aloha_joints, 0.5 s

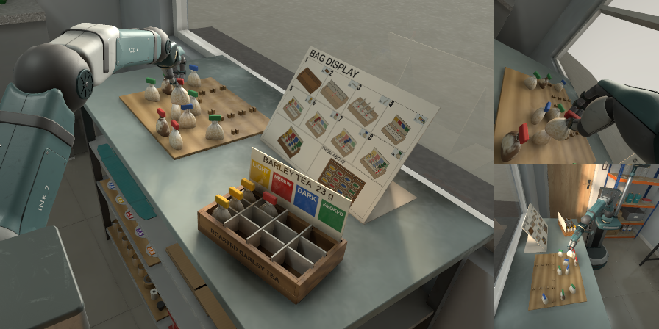R joints 43 43 63 16 -2, 648 -523 177, 24 -25 -94, 71 -62 34, 9, tips 15 35 123, 21 58 124, 4 61 124. Torso joints 473. Base. Camera -340 -110 642, 68 -46 -57, -53 -85 5
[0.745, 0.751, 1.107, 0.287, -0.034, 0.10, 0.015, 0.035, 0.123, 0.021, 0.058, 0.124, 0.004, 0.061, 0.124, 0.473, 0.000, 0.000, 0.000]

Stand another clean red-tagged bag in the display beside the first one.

[0.889, 0.523, 1.412, 0.225, -0.018, 0.00, 0.016, 0.038, 0.122, 0.021, 0.057, 0.124, 0.004, 0.060, 0.124, 0.473, 0.000, 0.000, 0.000]
